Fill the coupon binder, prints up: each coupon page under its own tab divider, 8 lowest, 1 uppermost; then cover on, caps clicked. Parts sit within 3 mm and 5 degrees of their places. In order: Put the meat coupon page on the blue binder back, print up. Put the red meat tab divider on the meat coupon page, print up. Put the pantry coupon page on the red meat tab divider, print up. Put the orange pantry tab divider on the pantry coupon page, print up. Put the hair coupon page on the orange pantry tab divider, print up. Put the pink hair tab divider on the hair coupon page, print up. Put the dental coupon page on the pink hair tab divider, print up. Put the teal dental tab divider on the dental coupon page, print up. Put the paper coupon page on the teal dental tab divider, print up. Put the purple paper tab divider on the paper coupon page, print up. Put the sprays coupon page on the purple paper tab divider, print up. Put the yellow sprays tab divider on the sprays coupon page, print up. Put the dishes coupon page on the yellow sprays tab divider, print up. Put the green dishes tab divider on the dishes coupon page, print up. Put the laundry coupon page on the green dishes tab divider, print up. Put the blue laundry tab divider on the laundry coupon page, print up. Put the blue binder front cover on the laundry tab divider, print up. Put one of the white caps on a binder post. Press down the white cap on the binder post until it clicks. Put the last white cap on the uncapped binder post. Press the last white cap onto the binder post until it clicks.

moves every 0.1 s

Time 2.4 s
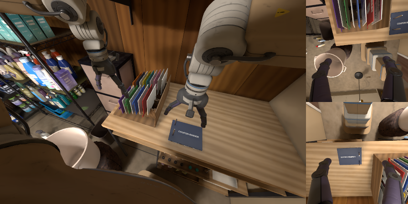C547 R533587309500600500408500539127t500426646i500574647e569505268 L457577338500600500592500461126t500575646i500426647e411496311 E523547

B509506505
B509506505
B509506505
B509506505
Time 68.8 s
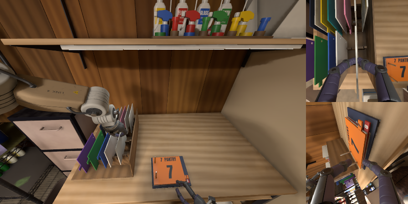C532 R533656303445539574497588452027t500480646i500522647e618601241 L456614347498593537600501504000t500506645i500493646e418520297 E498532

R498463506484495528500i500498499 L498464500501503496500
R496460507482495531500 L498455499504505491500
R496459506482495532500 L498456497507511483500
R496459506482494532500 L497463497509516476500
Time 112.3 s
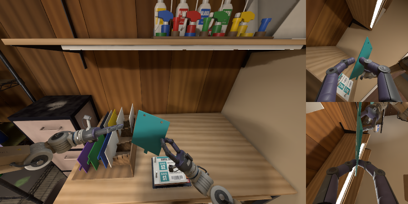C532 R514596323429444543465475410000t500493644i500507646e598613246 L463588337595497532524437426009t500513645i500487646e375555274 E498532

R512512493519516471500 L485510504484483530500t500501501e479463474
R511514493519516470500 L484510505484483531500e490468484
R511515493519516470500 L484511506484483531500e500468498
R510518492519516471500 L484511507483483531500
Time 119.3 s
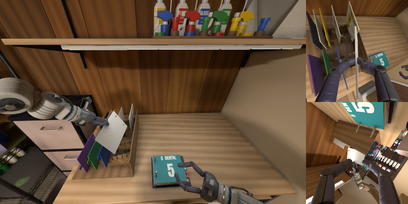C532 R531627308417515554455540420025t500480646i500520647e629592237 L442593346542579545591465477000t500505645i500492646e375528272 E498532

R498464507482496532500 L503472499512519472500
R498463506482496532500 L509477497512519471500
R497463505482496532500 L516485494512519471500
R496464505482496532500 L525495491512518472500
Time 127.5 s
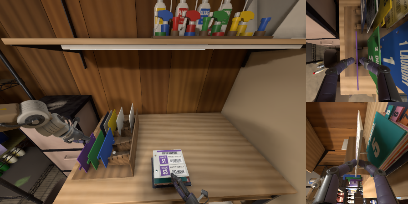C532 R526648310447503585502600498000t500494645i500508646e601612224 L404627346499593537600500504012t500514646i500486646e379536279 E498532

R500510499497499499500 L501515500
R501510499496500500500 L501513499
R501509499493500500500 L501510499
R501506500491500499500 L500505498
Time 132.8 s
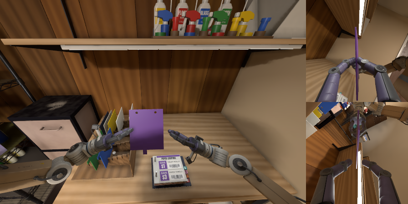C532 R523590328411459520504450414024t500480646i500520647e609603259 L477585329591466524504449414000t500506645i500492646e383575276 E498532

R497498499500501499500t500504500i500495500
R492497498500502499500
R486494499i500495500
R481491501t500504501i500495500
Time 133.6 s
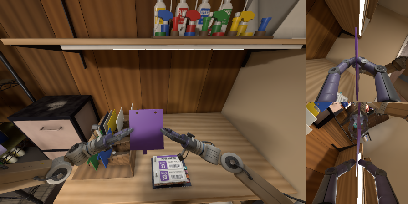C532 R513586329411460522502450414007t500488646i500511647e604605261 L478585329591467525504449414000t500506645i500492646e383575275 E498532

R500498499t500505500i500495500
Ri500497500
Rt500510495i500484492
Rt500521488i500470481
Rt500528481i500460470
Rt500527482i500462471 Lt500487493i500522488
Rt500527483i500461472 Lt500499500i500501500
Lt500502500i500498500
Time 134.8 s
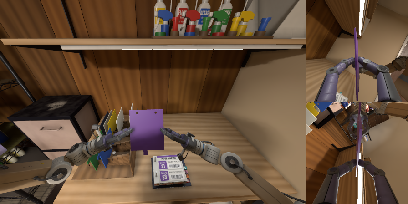C532 R513586329411460522502450414000t500493645i500507646e603605262 L477585329591466525504449414007t500511645i500488646e383575276 E498532

Li500499500
hold
L500499498
L494501497
L485504495
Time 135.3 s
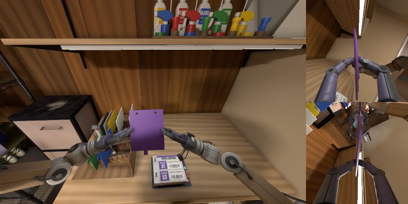C532 R513586329411460522502450414000t500493645i500507646e603605261 L476586328591467525504449414008t500511645i500487646e383575275 E498532

R501500498503502497500 L479507499496498495500
R502503496507504493500 L476508507488495488500t500501500
R505507494513507487500 L482507515482492482500t500502501
R508510493520511481500 L492504522478490478500
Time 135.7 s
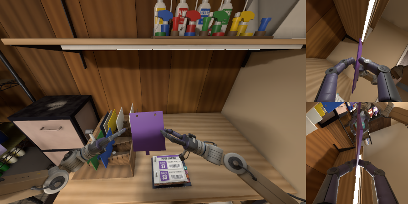C532 R514588328408467523491459409000t500494645i500507646e608603261 L467589332583458536501436423009t500512645i500487646e383583270 E498532

R510513492525513478500 L499502527476488476500t500502501i500500501e523529496
R510514491526514477500 L501500528475488476500
R509515490526514476500 L500500528475488476500
R508516490526514476500 L500499528476488476500
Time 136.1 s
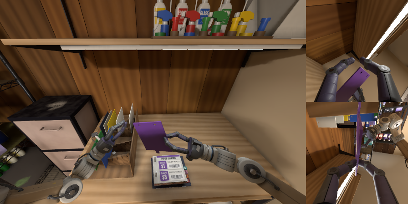C532 R517595325407489534465503406000t500494645i500507646e618598255 L466590345559451564485415450011t500514646i500486647e392594268 E498532

R508520489526514476500 L500499528476488476500
R507523489526514476500 L500499528475488476500
R507527488527514476500 L500499528475488476500
R506531486527514476500 L500498528475488476500
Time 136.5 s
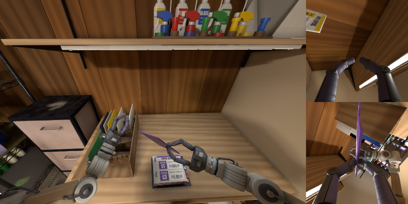C532 R521606321415505552458551425000t500494645i500507646e622597246 L465590358530463588459412476011t500514646i500486647e401600268 E498532

R505535486526515476500 L500498528475489476500
R504539485526515476500 L500497529475489476500
R504542484527515476500 L500497530475488476500e531497520
R504542485526514476500 L500497529475489477500
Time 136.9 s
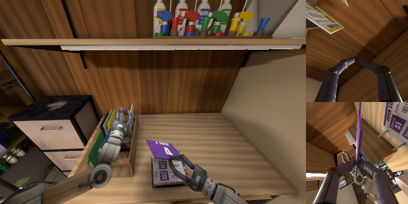C532 R524623316430509571470587460000t500494645i500507646e615604232 L464591372506490599432426497011t500514646i500487647e413601274 E498532

R504545485526514476500 L500496530475489476500
R504545486525514477500 L499496530475489476500
R502541488520511482500 L498496530475489477500
R500531492511506489500 L497496530475489477500
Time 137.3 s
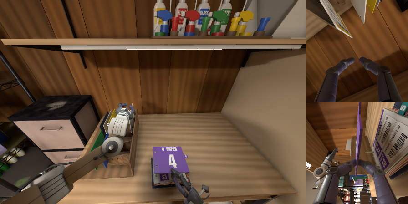C532 R526642311447501585496600497000t500494645i500507646e601612221 L463591385493527596410456506011t500514646i500487647e427595283 E498532

R500518497504502496500 L496496530476489477500
R500507499501501499500 L496497531476489476500
L498504527478491478500
R499499499 L499516521482493482500
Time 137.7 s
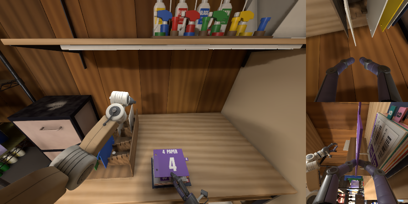C532 R526647310449500586500600500000t500494645i500507646e597613221 L462592397493557582401486501011t500514646i500487647e444581292 E498532

L500523512488495489500
L499522504495498495500
L498515500
Rt500526484i500461471 L497507499
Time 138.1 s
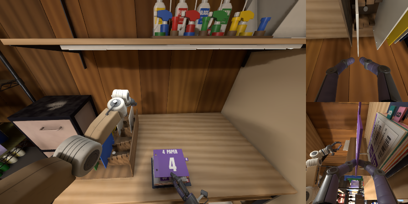C532 R526647310449500586500600500000t500494645i500507646e597613220 L462602401498570572400500496011t500514646i500487647e448574294 E498532

L498500498
hold
hold
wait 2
R499498500 L497498499
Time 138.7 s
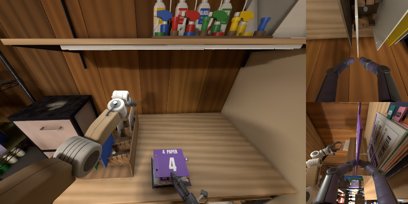C532 R526647310449500586500600500000t500493645i500507646e597613221 L462603401498569572400500496011t500514646i500487647e448574294 E498532

hold
hold
R499499499 L498498498
hold
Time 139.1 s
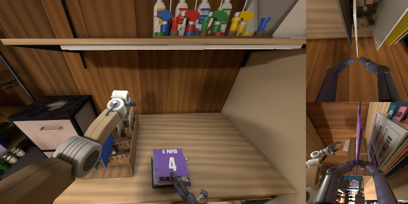C532 R526647310449500586500600500000t500493645i500507646e597613221 L462603402497569572400500496011t500514646i500487647e447574294 E498532

L499499498
R498501498499499499500 L499505497
R497504497498499498500 L499513497
R498507497498499498500 L499517497
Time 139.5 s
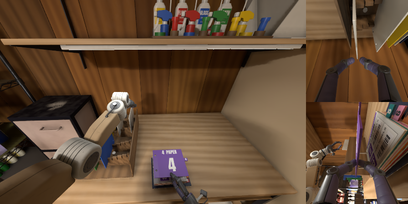C532 R525648310448502586501600499000t500493645i500507646e597613221 L461606401497569572400500496011t500514646i500487647e447576294 E498532

R499509498498499499500 L499517497
R499508499496500500500 L499515497
R499506499493500500500 L499512498
R499504499491500499500 L499507498
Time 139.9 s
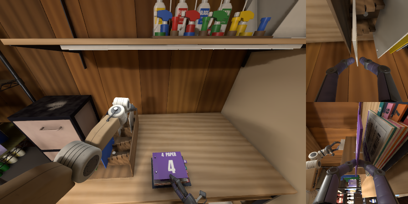C532 R525652310448508585502600492000t500493645i500507646e597613221 L461613401497569572400500496011t500514646i500487647e447578293 E498532

R500503500489500499500
R500502501486500499500
R500501501484500499500
R499500500482500499500
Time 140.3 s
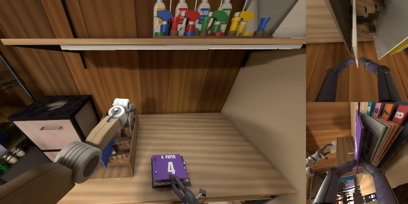C532 R525654310448525582503596472000t500494645i500507646e601612222 L461614401497569572400500496011t500514646i500487647e447578293 E498532

R499499500481500499500
R500499499488500499500
R500499499495500499500
Rt500525485i500460470
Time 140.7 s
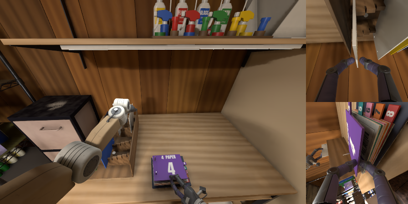C532 R525655310449540576504590456000t500494645i500508646e604611224 L461614401497569572400500496011t500514646i500487647e447578293 E498532

hold
hold
hold
Le489498504
Le481498506
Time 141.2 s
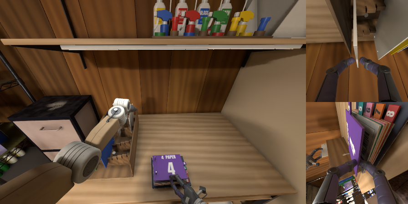C532 R525655310449540576504589455000t500494645i500508646e604611224 L461614401497569572400500496011t500514646i500487647e445578293 E498532

Le481496507
Le484493507
Le485489508
Rt500519490i500467479 Lt500495500i500506500e488487508
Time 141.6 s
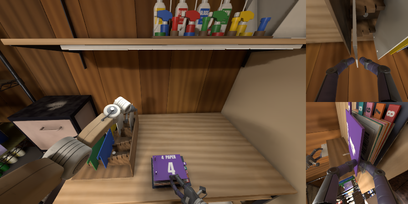C532 R525655310449540576504589455000t500494645i500508646e604611224 L461614401497569572400500496011t500514646i500487647e438576295 E498532

Rt500507497i500488494
R499498500t500499500i500501500 Lt500495500i500506500
Rt500497500i500503500 Lt500495500i500506499
Rt500495500i500504500 Lt500495498i500508496
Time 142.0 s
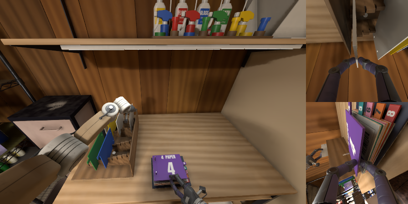C532 R525655310449541576504589455002t500492645i500511647e604611224 L461614401497569572400500496001t500509646i500491647e436575296 E498532

Rt500486500i500511499 Lt500485492i500524487
Rt500487501i500511499 Lt500476485i500536475
Rt500492501i500507500 Lt500473483i500539471
Ri500504500 Li500539471
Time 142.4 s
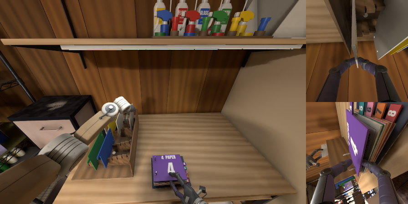C532 R525655311449541576504589455022t500480646i500518646e604611224 L461614401497569572400500496000t500507645i500493646e436575296 E498532

Ri500503501
hold
Ri500504501
R502498497
R515496484i500505501
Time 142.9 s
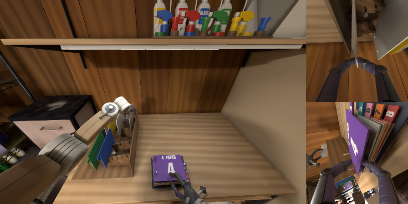C532 R526654309449541575504589455024t500480646i500520646e605610224 L461614401498569572400500496000t500507645i500493646e436575296 E498532

R527493473499499502500i500504501 L499497498
R519485483493496511500i500501500 L499488498
R505479501487492521500i500498500 L499477498
R498476512482490526500 L499464499502500501500
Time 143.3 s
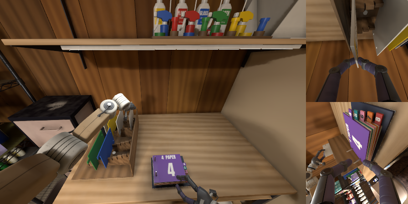C532 R532648305435538566490582443026t500480646i500522647e618602225 L461607401497569572400500496000t500507645i500493646e435574297 E498532

R497475514480488529500 L499454499505500501500
R497474513479488529500 L499448497513500500500
R497473513479488530500 L499446493520502498500
R496473512479488530500 L503457477522508492500
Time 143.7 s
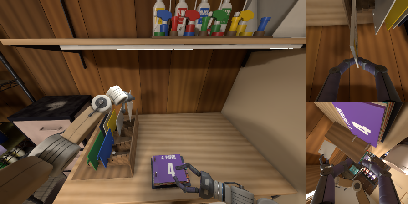C532 R531637310413521544472552419024t500480646i500520647e624596238 L462585399501552585400502499000t500507645i500493646e428576296 E498532

R496474513479488530500 L506470462521514486500e462542472
R496475513480488529500 L507484452516519481500e466545464
R495475513480488529500 L508495447512523479500e473544459
R495475512480488529500 L509500446510524479500
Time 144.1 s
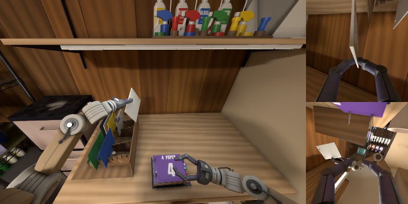C532 R530628315404495527472517405024t500480646i500520647e618600249 L466579382531530590406523525000t500507645i500493646e415594281 E498532

R495474512480488530500 L510501444510524479500
R495475511480489529500 L510501444510525478500
R494475510480489528500 L511502445510525478500
R494475511480489529500 L512502445510525478500
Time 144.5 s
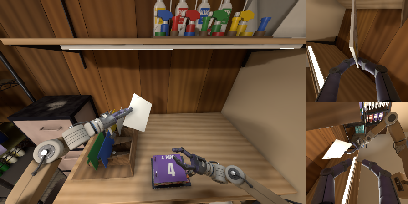C532 R528615321412456518494474404024t500480646i500520647e606605259 L472579355569499572436544563000t500507645i500493646e406606262 E498532

R493474511481489529500 L512501446510525479500
R487470511483491525500 L511501447510524479500
R481468511486493520500 L510501450509523480500
R481472508492496512500 L508501460507518484500
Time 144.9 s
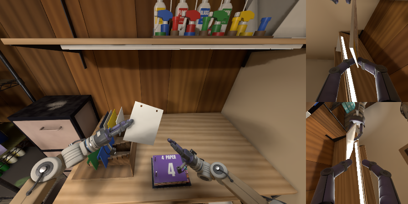C532 R522602326429433520518454413024t500480646i500520647e592610263 L477579334584469544473548584000t500507645i500493646e405611249 E498532

R484479505497498505500 L506500472505513488500
R491490502499500501500 L504500485
R498496500 L502499495501502498500
L501499498501501499500
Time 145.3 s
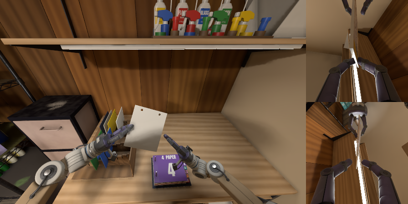C532 R519598327430432521520453414024t500480646i500520647e588611263 L478579328585461536484547587000t500507645i500493646e406612247 E498532

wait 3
L500498499
hold
R501499498
L500499499
hold
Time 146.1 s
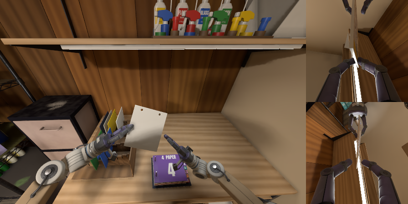C532 R519598327430432521520453414024t500480646i500520647e588611263 L478579328585461536484546587000t500507645i500493646e406612247 E498532

hold
R496494498499500500500t500505500i500495500
R491489498
R487484500t500505500i500495500
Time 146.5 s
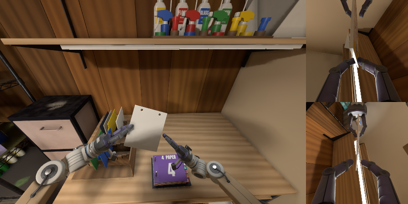C532 R516596327430432522520452414017t500484646i500517647e587612261 L478579328585461536484546587000t500507645i500493646e406612247 E498532

R485483503t500505500i500495500
R487486503t500505500i500495500
R491490502t500505500i500495500
R496494500t500505500i500494500
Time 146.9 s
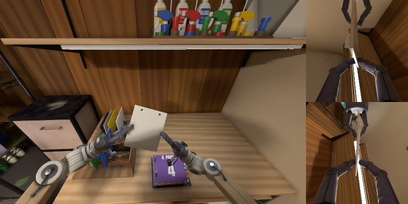C532 R511591329430432522520452414006t500489646i500511647e583612261 L478579328585461536484546587000t500507645i500493646e406612247 E498532

Rt500505500i500494500
Rt500505500i500494500
Rt500505497i500492496
Rt500515491i500476486
Rt500525484i500464474
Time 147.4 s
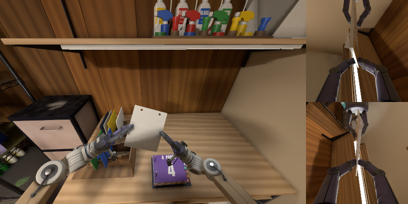C532 R511591329430432522520452414000t500492646i500508647e583612261 L478579328585461536485546587000t500507645i500493646e406612247 E498532

R500498499t500528482i500462471 Lt500480489i500531481
Ri500462472 Lt500493497i500512495
Lt500501500i500499500
Lt500503500i500497500
Lt500504500i500495500
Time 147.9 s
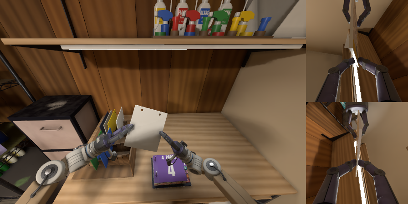C532 R511590329430432522520452414000t500493645i500507646e583612261 L478579328585461536484546587003t500510646i500491647e406612247 E498532

hold
hold
hold
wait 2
L499500498
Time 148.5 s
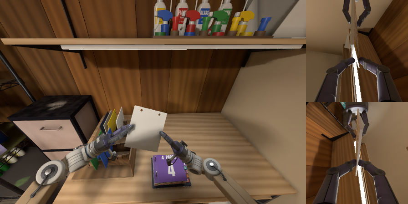C532 R511590329430432522520452414000t500493645i500507646e583612261 L478579328585461536485546587008t500512646i500487647e406612247 E498532

L490503494
R501499498 L480508493499499501500
R502501497504503495500 L470513503496495506500t500501500i500499500
R504503496509507490500 L464515517493490512500
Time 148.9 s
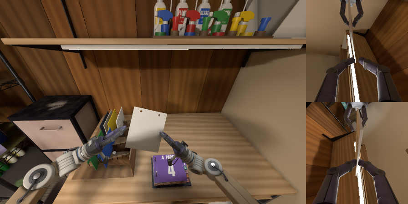C532 R512591328427435521514455412000t500493645i500507646e584612261 L468584329585468542477549584009t500513646i500487647e401611244 E498532

R507507495515512484500 L465516533489486518500t500502500
R509509494519515479500 L469514545487483521500e484486517
R511511493521517476500 L470514551486481523500
R511511492522517476500 L472514550486481523500
